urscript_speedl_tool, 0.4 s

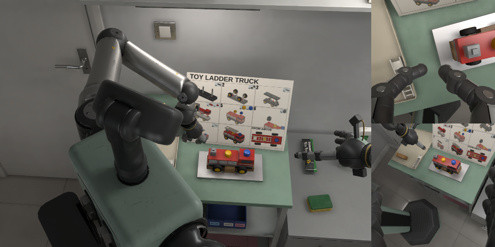R 336 931 679, -51 61 60, 85 24 47, 126, tips 0 -75 145, 23 74 147, 0 74 147, -23 74 147. L -8 1275 980, 11 96 26, 91 0 -41, 13, tips 0 16 145, 23 -102 129, 0 -15 146, -23 -102 129. Base. Camera 1443, -2 77 64, 100 3 0

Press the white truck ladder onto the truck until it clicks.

speedl(in_tool([0.001, 0.000, 0.002, 0.00, 0.00, 0.00]), a=5) # right
rq_move(0) # right
set_thumb([0.000, 0.000, 0.000]) # right
set_index([0.000, 0.000, 0.000]) # right
set_middle([0.000, 0.000, 0.000]) # right
set_ring([0.000, 0.000, 0.000]) # right
speedl(in_tool([-0.095, -0.174, 0.106, -0.10, -0.50, 0.81]), a=5) # left
rq_move(255) # left
set_thumb([0.000, -0.013, 0.000]) # left
set_index([0.000, 0.000, 0.000]) # left
set_middle([0.000, 0.014, 0.000]) # left
set_ring([0.000, 0.000, 0.000]) # left
set_base([0.000, 0.000, 0.000])
